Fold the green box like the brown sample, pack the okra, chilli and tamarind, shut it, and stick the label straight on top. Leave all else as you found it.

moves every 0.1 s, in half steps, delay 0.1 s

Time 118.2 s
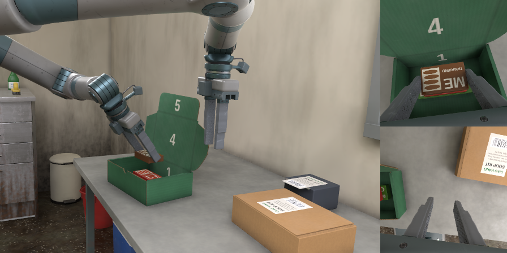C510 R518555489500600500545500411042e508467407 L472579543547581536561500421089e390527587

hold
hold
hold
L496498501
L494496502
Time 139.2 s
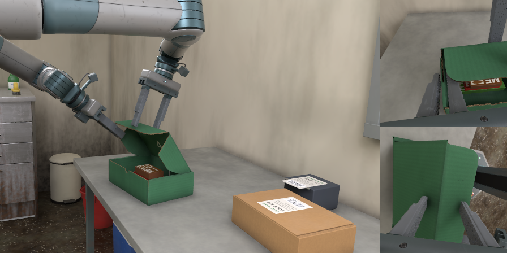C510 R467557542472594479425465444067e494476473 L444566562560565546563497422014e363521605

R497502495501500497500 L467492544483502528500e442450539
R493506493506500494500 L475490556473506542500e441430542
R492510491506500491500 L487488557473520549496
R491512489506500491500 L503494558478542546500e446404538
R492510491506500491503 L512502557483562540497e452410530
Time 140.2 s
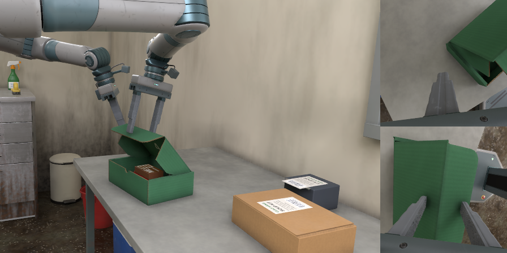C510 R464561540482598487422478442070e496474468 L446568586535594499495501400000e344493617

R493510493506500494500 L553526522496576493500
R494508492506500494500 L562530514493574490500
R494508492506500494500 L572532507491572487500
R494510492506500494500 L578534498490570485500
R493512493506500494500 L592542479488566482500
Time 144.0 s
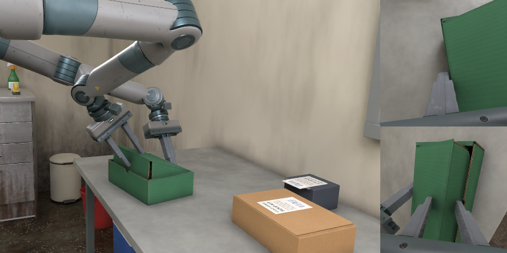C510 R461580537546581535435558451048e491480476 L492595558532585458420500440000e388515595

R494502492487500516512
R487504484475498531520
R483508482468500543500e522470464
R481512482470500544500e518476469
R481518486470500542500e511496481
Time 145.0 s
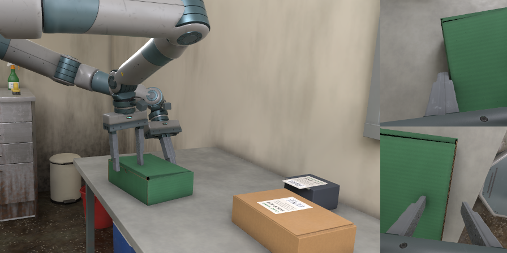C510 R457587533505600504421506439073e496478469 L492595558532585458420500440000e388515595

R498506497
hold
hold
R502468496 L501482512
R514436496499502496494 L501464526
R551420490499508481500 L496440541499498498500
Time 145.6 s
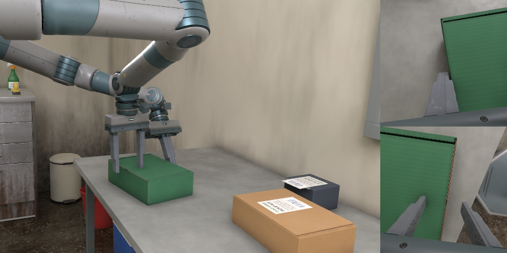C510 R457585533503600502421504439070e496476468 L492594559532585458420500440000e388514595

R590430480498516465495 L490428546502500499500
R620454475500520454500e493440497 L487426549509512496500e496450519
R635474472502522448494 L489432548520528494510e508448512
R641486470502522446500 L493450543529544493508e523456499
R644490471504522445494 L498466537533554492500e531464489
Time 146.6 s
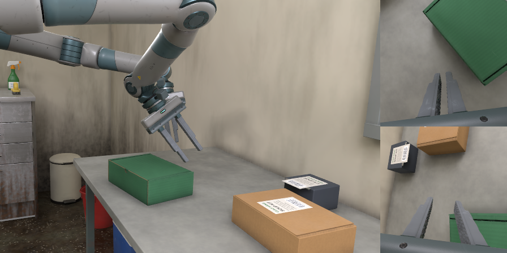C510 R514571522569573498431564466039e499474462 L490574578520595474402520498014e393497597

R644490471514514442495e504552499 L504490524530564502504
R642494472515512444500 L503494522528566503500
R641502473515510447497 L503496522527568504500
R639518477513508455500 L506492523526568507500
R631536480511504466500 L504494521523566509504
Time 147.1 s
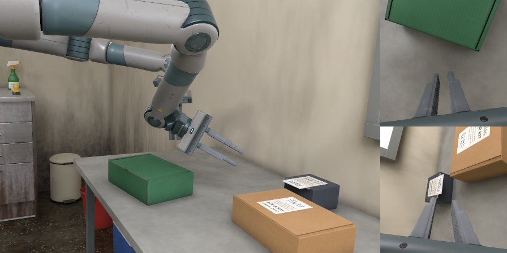C510 R547571516592539495461590481031e500486461 L492573584508599489415513552018e402492590

R608548485507502478500 L502494518518556509500
R580548490 L500494514514544507500
R541532497 L498494508509526503500
R513514498
hold
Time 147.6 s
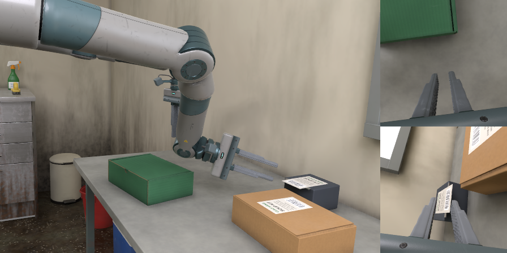C510 R567580514596527494473595485031e498498461 L493572587500600500439500579022e408491585

L497498499500500500500
hold
hold
R521520498
R542536498500498500500 L496498498
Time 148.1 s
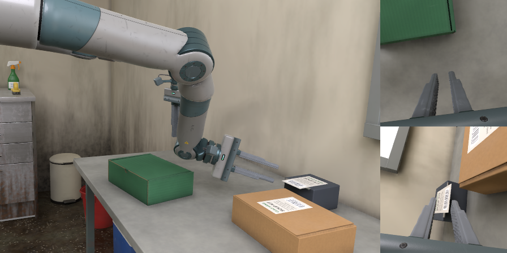C510 R567580514596527495473595485031e498499461 L493572587500600500439500579022e408491585

R557534498
R557518498502498499493
R545504499
R532498498
R516496499500500500500
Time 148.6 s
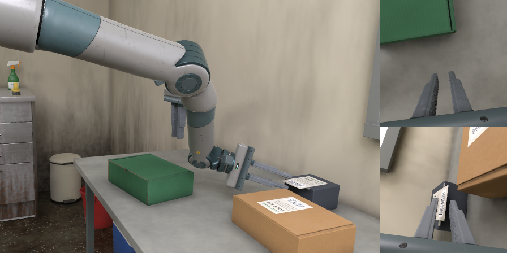C510 R579586514596526495473595486024e496505462 L493572587500600500439500579022e408491585

hold
hold
R499496498500500500477
hold
hold
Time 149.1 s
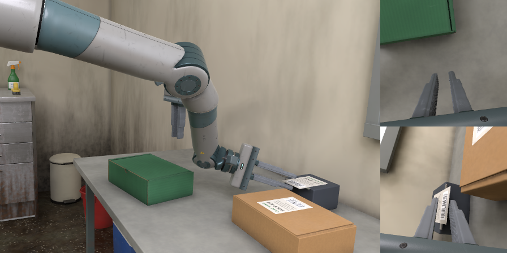C510 R581586514596527495473595486004e496505462 L493572587500600500439500579022e408491585

R496502498
hold
hold
R492494496
R488486493
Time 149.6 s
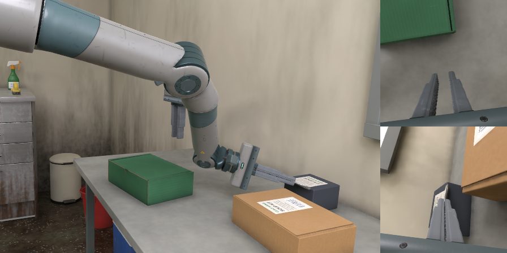C510 R581586514596526495473595486000e496505462 L493572587500600500439500579022e408491585

R478470488
R467454483e515454490
R462438480
R457430476
R449422474
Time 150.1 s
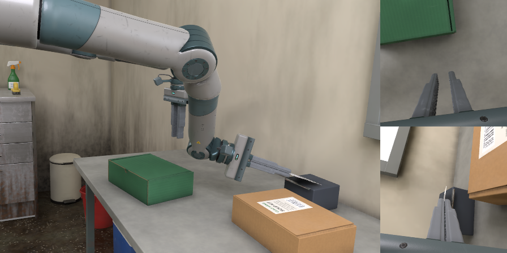C510 R574576510596527496473595485000e501493457 L493572587500600500439500579022e408491585

R447420471
R461442478
R481468489
R493490497
hold
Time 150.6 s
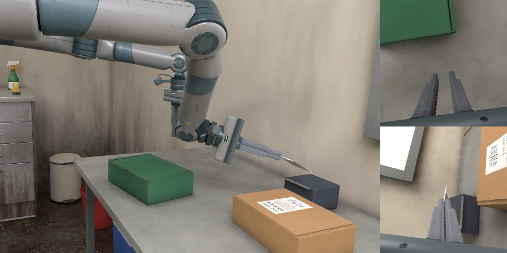C510 R567565506596527496473595486000e503483452 L493572587500600500439500579022e408491585

hold
hold
hold
hold
R497496499
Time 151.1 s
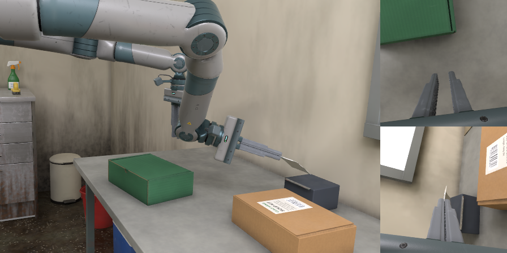C510 R567565507596527495473595486000e503483452 L493572587500600500439500579022e408491585

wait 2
B496500500
B484500500
B468499500
B456499500
B450499501
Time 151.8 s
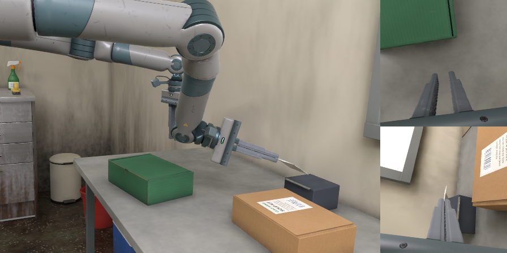C510 R561566502596527495472595485000e494483444 L486573582500600499439500579022e398491578

B450499501
B457499500
B471499500
B488500500
R504506507
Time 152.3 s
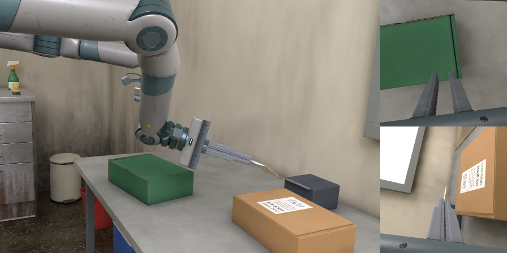C510 R542564487596526496473595486000e479484433 L467571567501600500439500579022e383491564

hold
hold
hold
hold
hold
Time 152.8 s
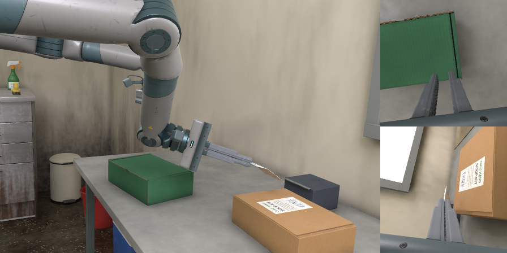C510 R543565488596527495473595486000e479483433 L469572568500600500439500579022e383491566

hold
hold
hold
hold
hold
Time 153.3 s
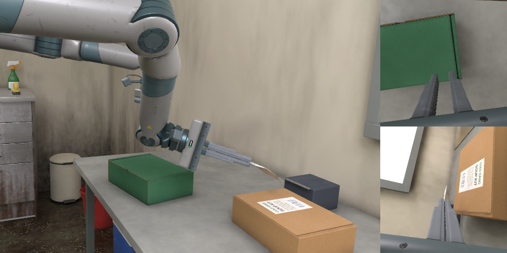C510 R543565488596527495473595485000e479483433 L468573568500600500439500579022e383491565

R466494511498496501500
R433496523498492504500
R399494539498490504500
R379494550498488504500
R370494558496488505500
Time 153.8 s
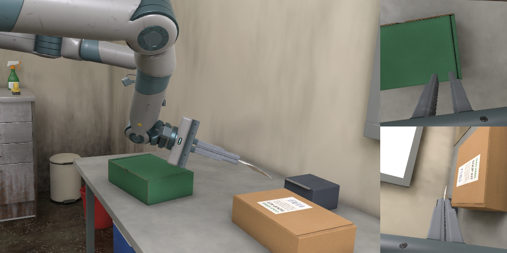C510 R530564492596529500472594483000e478482437 L468572568500600500439500579022e383491565

R371494562496488505500e470502566 Le506504491
R374496567497490502500e464506575
R377498575498492501500e455518583
R382502579498494501500e450522584
R386502586498496501500
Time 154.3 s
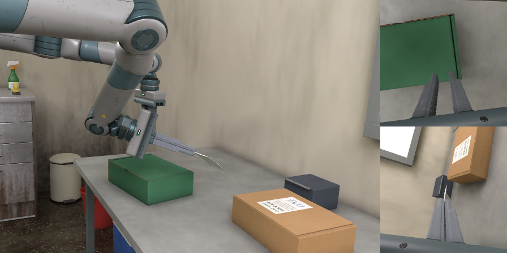C510 R501564508595531508471593479000e469483454 L468572568500600500439500579022e383491565

R390506591498496501500
R395506595
R397506598
R401506597
R417506585
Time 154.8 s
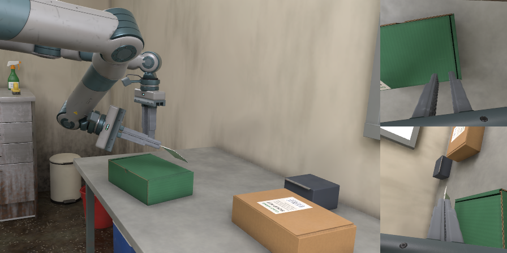C510 R477566530594532509471593477000e452491474 L468572568500600500439500579022e383491565

R435504565 L498498497
R461502536
R483498514
hold
hold
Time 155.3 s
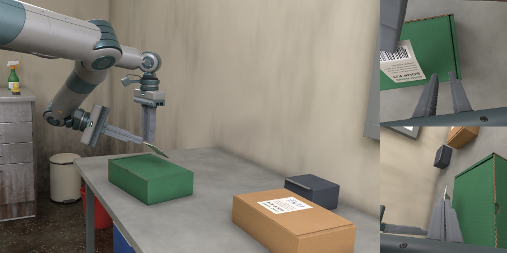C510 R466567541594532509471593477000e444494481 L468572568500600500439500579022e383491565

hold
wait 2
R501498497
R502498496
hold
hold
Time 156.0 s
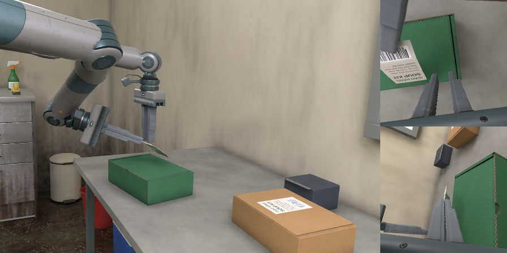C510 R466567541594532509471593477000e444494481 L468572568500600500439500579022e383491565

hold
R499510498
R499522498
R498530497
R497532495 L501498494
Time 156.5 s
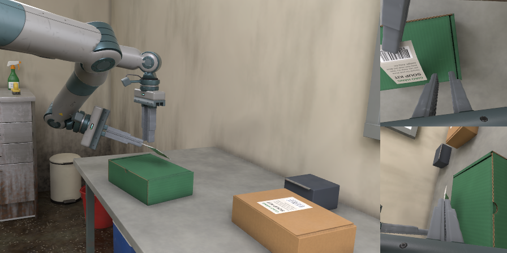C510 R466570541594532509471593477000e443496481 L468572568500600500439500579022e383491565

R496536493 L510500479503500498500
R492542491 L521502459504500495500
R489542488 L533506442507500493500
R489538488 L540510430508500490500
R489534488 L540522427508500490500e533514459
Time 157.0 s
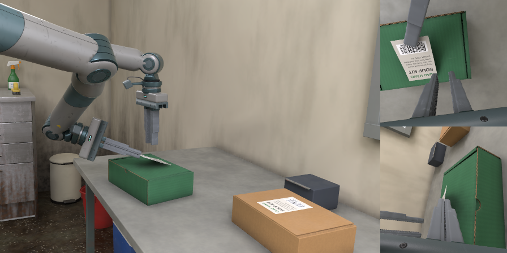C510 R464579540594532509471593477000e441504481 L474574560504600503439500579022e386492562

R492528491 L534536436506500491500e528520459
R491518494 L520546455
L505548475
L499540491
L498528497502500499500
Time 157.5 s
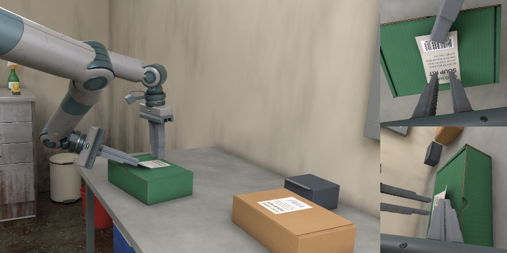C510 R463583539594532509471593477000e439507481 L478584551508600506439500579022e390497556

L498520497
R499496498 L498514497
hold
hold
hold
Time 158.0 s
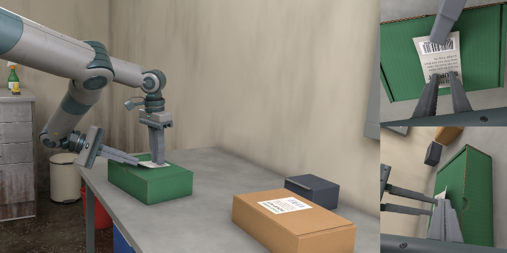C510 R463583539594532509471593477000e439506481 L478586551508599507439500579022e390499555

R499496498500500500514
R496492498
R484488487
R468488473
R448492458
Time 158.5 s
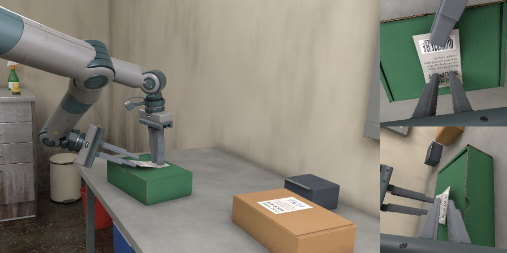C510 R461582537594532510471593477014e440506481 L478587551508599506439500579022e390499555

R440498454500500500495
R443512459
R457528468500502500492
R480544485
R498552497
